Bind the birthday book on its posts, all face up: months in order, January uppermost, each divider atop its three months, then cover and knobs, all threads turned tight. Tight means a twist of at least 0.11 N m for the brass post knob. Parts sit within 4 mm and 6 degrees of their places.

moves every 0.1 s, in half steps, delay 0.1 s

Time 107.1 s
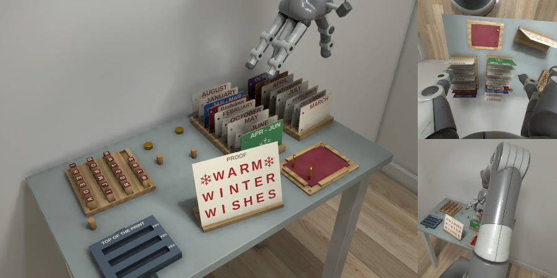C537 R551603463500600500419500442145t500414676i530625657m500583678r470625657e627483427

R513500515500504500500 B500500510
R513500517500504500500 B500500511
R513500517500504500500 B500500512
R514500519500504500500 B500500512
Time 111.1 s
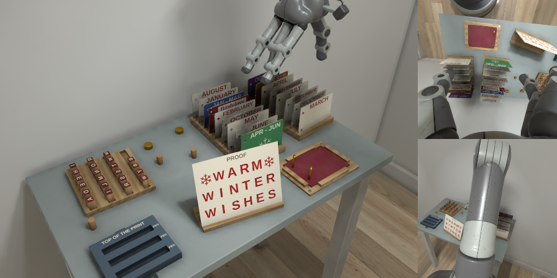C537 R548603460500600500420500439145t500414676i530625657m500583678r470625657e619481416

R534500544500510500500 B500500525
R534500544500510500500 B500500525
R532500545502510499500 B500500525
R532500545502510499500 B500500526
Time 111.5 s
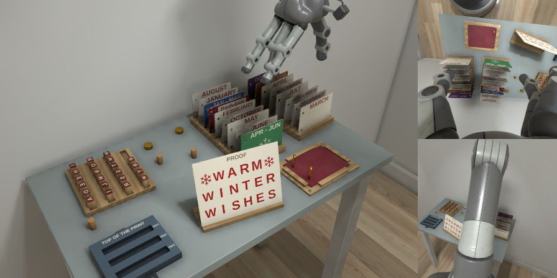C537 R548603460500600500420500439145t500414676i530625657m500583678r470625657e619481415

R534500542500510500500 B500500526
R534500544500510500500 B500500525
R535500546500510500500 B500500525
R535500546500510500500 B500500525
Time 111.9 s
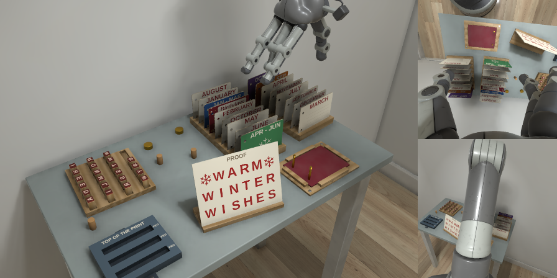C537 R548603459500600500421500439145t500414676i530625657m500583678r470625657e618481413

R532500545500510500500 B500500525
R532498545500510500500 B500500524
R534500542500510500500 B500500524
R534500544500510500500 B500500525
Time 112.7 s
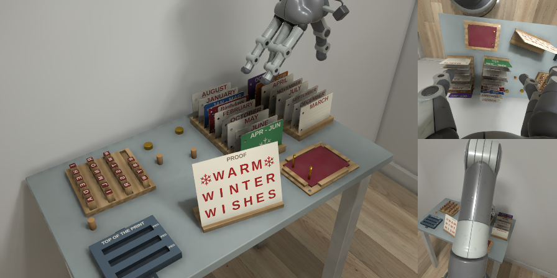C537 R548603460500600500420500439145t500414676i530625657m500583678r470625657e616481411

R532500543500510500500 B500500523
R531500541500508500500 B500500523
R531500539500508500500 B500500523
R531500541500510500500 B500500523
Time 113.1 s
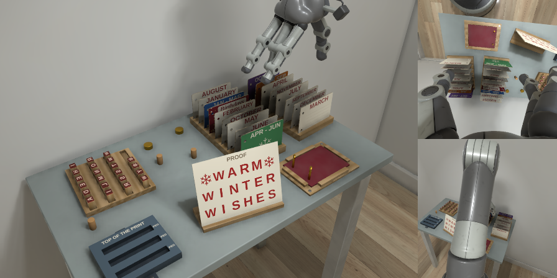C537 R548603460500600500420500439145t500414676i530625657m500583678r470625657e615481410

R531500539500510500500 B500500522
R531500539500508500500 B500500521
R531500539500508500500 B500500521
R529500539500508500500 B500500521
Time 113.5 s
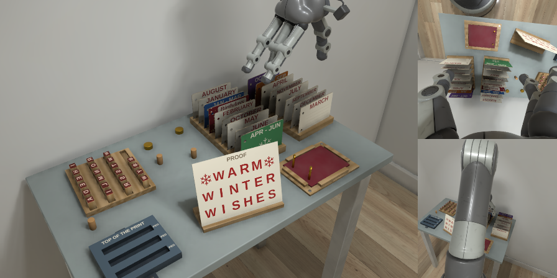C537 R548603460500600500420499440145t500414676i530625657m500583678r470625657e615481409

R527500536500508500500 B500500521
R527500536501508498500 B500500520
R527498536502508499500 B500500520
R528498538500510500500 B500500519
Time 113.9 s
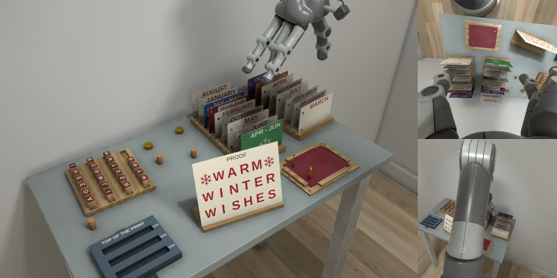C537 R549603460500600500420500439145t500414676i530625657m500583678r470625657e614482408

R527500536500508500500 B500500519
R525500534500508500500 B500500518
R524500532500508500500 B500500518
R524500532500506500500 B500500517
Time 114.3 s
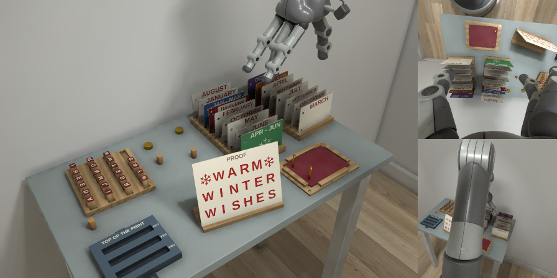C537 R549603461500600500420500440145t500414676i530625657m500583678r470625657e614482407

R524500532500506500500 B500500517
R522500531500508500500 B500500516
R521500529500508500500 B500500516
R523500529500506500500 B500500515
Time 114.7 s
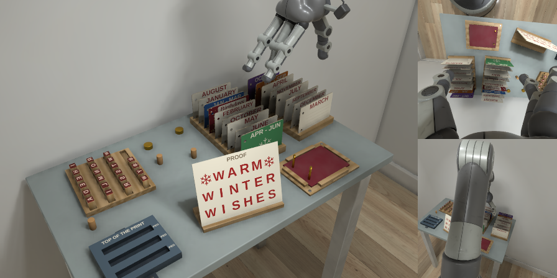C537 R549603461500600500420500440145t500414676i530625657m500583678r470625657e613482406

R523500527500506500500 B500500514
R520500525500506500500 B500500514
R518500526500506500500 B500500514
R518500524502506499500 B500500513
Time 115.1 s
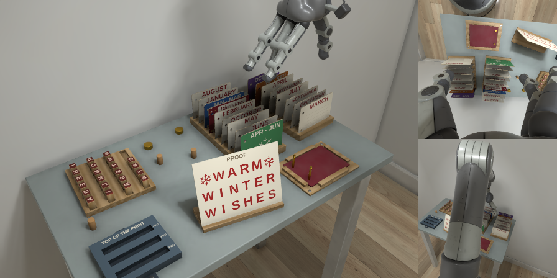C537 R549603461500600500419499441145t500414676i530625657m500583678r470625657e613483406

R520500523502504499500 B500500512
R520500523500504500500 B500500511
R517500522500506500500 B500500511
R515500521 B500500510
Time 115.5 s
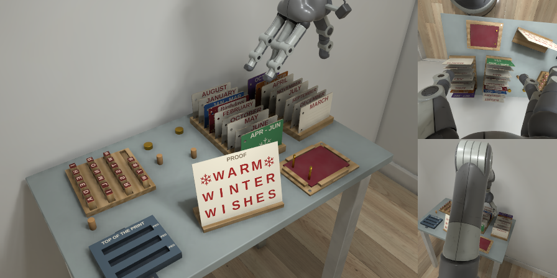C537 R550603462500600500419500441145t500414676i530625657m500583678r470625657e613483405

R513500517500504500500 B500500510
R513498517500504500500 B500500509
R513498517500504500500 B500500508
R512500517500504500500 B500500507
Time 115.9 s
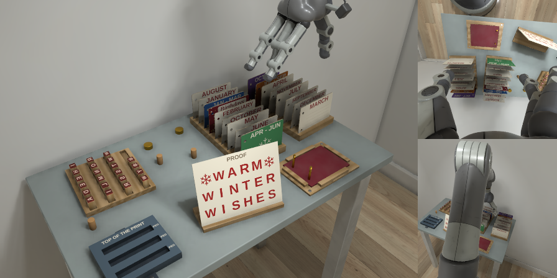C537 R550603463500600500419500441145t500414676i530625657m500583678r470625657e613483405

R510500514500504500500 B500500507
R510500512 B500500507
R510500512500502500500 B500500506
R510500512500504500500 B500500505
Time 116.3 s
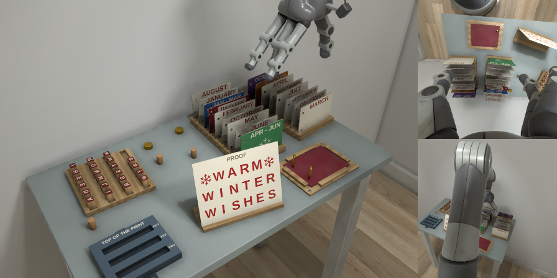C537 R550603463500600500419500441145t500414676i530625657m500583678r470625657e613483405

R508500512 B500500504
R507500510500502500500 B500500503
R506500507 B500500503
R506498505
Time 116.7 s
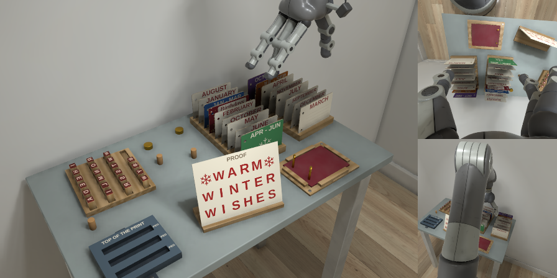C537 R551603464500600500419500442145t500414676i530625657m500583678r470625657e613484405

R503498503500502500500 B500500502
R504500505
R506500505
R506500505 B501500499
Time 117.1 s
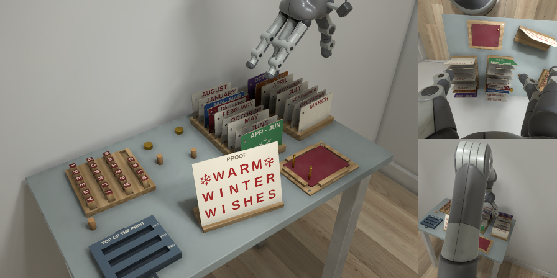C537 R551603464500600500418500442145t500414676i530625657m500583678r470625657e613484405

R505500503 B502500498
R506500500 B503500498
R508500500 B504500497
R508500500 B505500497
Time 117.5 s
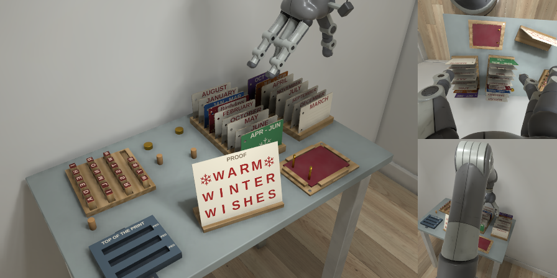C537 R552603465500600500418500443145t500414676i530625657m500583678r470625657e613483405

R508500500 B506500496
R510500497 B507500496
R511500497500498500500 B508500495
R511500497 B509500494
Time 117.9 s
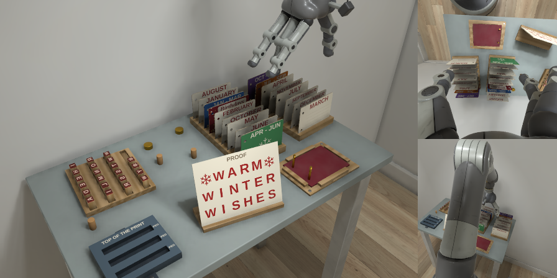C537 R553603465500600500418500443145t500414676i530625657m500583678r470625657e612482405

R513498496500498500500 B510500494
R513500494 B511500494
R514500492500498500500 B512500493
R515500493500496500500 B512500493
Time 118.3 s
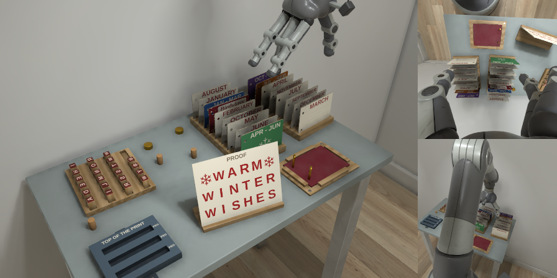C537 R553603466500600500417500444145t500414676i530625657m500583678r470625657e610481405

R517500495 B513500493
R517500495500498500500 B514500492
R519500492499498498500 B514500491
R518500490499496498500 B514500491
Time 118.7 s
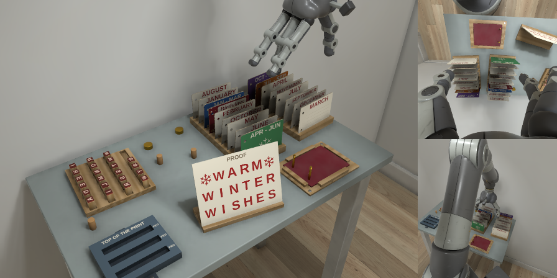C537 R553603466500600500417500444145t500414676i530625657m500583678r470625657e607479404

R519498492 B515500491
R519500492500496500500 B516500491
R518500490500496500500 B516500491
R520500490500496500500 B517500491
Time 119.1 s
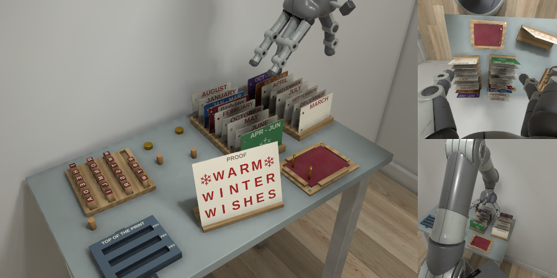C537 R554603466500600500418500443145t500414676i530625657m500583678r470625657e604477403

R520498490 B517500490
R520500490500498500500 B517500490
R520500490500496500500 B517500490
R522500489500496500500 B517500490
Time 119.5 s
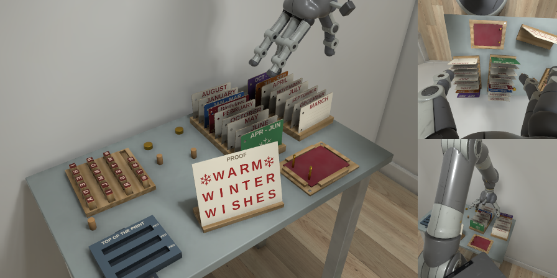C537 R554603466500600500417500444145t500414676i530625657m500583678r470625657e601475402

R520500490500496500500 B517500490
R520500490499496498500 B517500490
R518500490499496498500 B517500490
R518500490500496500500 B516500490
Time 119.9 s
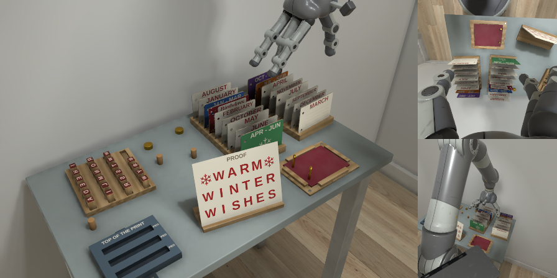C537 R554603466500600500417500444145t500414676i530625657m500583678r470625657e597473401

R518498490500496500500 B516500490
R519500488 B516500491
R517500488500496500500 B516500491
R516500491 B515500491
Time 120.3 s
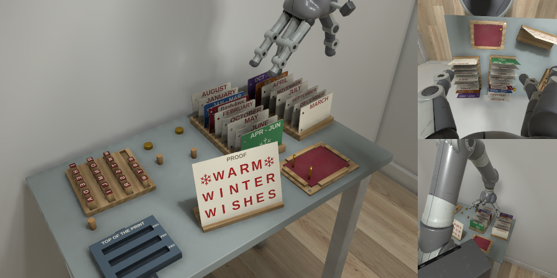C537 R553603466500600500417500444145t500414676i530625657m500583678r470625657e593471400

R516500491498496501500 B514500491
R516500491 B514500492
R514500492500496500500 B514500492
R512500492 B513500493
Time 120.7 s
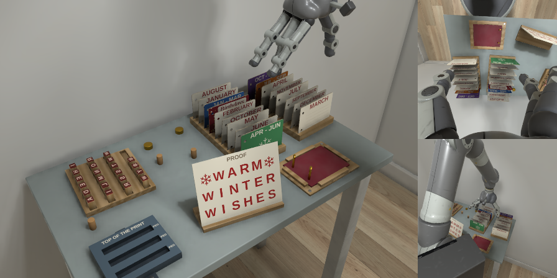C537 R553603466500600500417499444145t500414676i530625657m500583678r470625657e590470400

R512498492500498500500 B512500493
R514500492500498500500 B511500494
R512500492500496500500 B510500494
R508500493 B509500494
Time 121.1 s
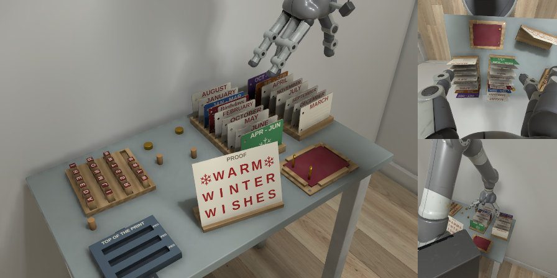C537 R553603465500600500417500444145t500414676i530625657m500583678r470625657e587469399

R508500493499498498500 B509500495
R508500493499498498500 B508500496
R505500494500498500500 B507500496
R505498496 B506500497
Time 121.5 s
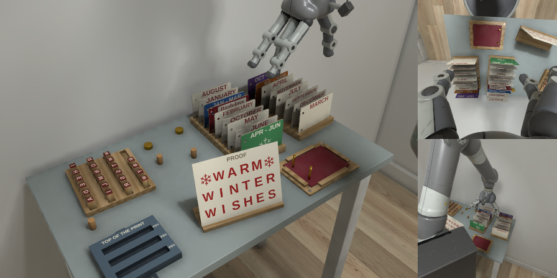C537 R552603465500600500418500443145t500414676i530625657m500583678r470625657e585468398

R505498496500498500500 B505500497
hold
R501500498 B502500499
R501500498
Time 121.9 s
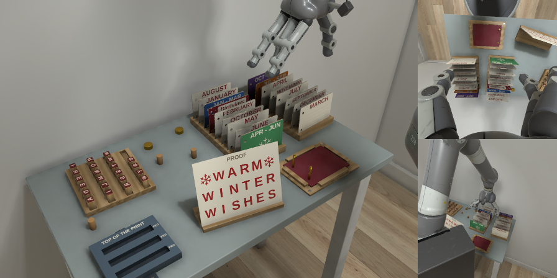C537 R552603465500600500418500443145t500414676i530625657m500583678r470625657e584468398

R499500496
R497500497500498500500
hold
hold
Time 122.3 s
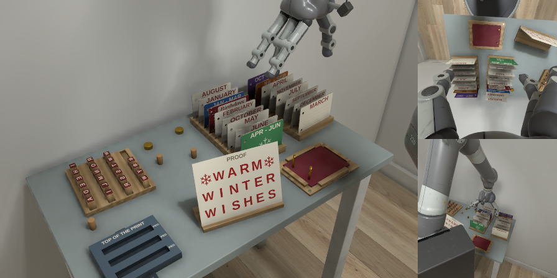C537 R552603464500600500418500442145t500414676i530625657m500583678r470625657e583468398

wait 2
R500498500e503504495
Re504508493
Re505512490
Re507516488
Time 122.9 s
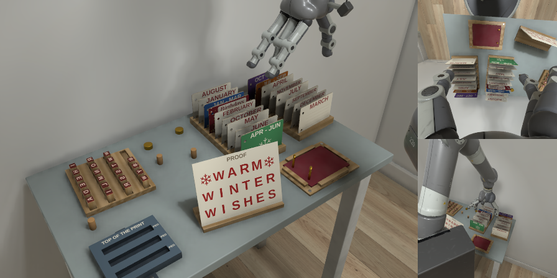C537 R552603465500600500418500442145t500414676i530625657m500583678r470625657e584469397

Re508518485
Re508522485
R500498500e507524483
Re509526481
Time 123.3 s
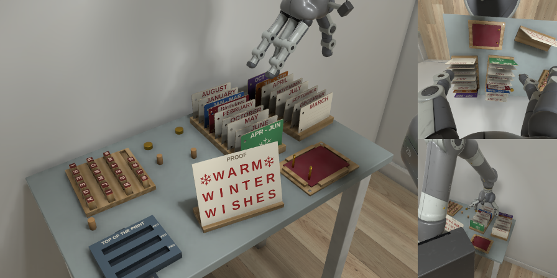C537 R552603464500600500418500442145t500414676i530625657m500583678r470625657e585473394

Re509530483
Re511532482
Re509534483
Re509534483
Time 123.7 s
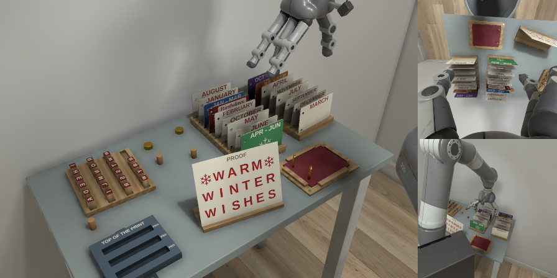C537 R552603464500600500418500442145t500414676i530625657m500583678r470625657e588479390

Re509534483
Re507536483
Re507536483
Re508536485
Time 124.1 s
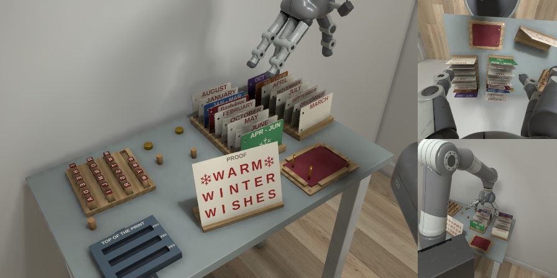C537 R552602464500600500418500442145t500414676i530625657m500583678r470625657e590487386

Re509536487
Re507536488
Re507536488
Re505538490
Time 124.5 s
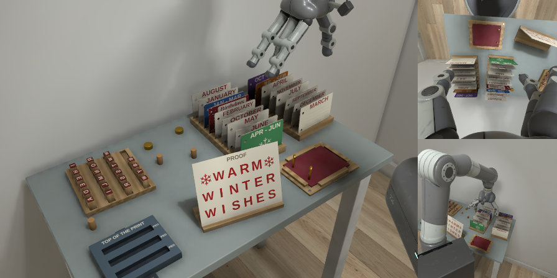C537 R552602464500600500418500442145t500414676i530625657m500583678r470625657e592494382

Re505538490
R500502500e503534491
Re503526495
Re503520497
